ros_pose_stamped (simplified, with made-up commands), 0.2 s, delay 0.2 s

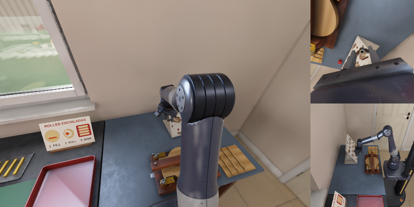R 530 -81 1024, 16 -13 -98, 66 75 1, 39. Base. Camera 25 132 1566, 76 -20 -61, -25 -97 0
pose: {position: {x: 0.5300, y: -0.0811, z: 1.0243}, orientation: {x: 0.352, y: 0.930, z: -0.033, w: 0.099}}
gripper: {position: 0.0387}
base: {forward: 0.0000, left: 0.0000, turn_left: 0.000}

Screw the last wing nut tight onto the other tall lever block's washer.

pose: {position: {x: 0.4406, y: -0.1232, z: 1.0098}, orientation: {x: 0.363, y: 0.926, z: -0.039, w: 0.093}}
gripper: {position: 0.0284}
base: {forward: 0.0001, left: 0.0001, turn_left: 0.000}
